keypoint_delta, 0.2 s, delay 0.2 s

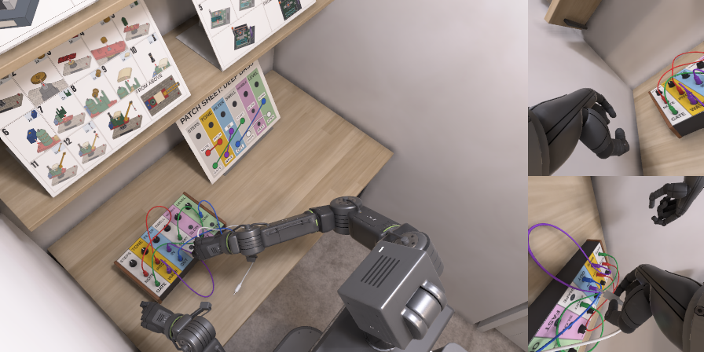R -126 1217 471, -45 68 58, -80 -1 -61, 1, tips 16 29 90, 16 47 91, 5 38 53, -8 37 47, -18 35 43. L -229 1181 256, -30 94 15, 84 34 -41, 12, tips 14 -22 90, 14 -57 92, 5 -37 62, -8 -34 55, -18 -33 50. Base. Camera 2187, 5 86 51, 100 -6 0

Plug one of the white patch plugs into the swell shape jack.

R507543521423421499436421499t502519489i503484489m500500500r500500499l501499501 L500500500t499500500i500500500m500500500r500500500l500500500 B500500500
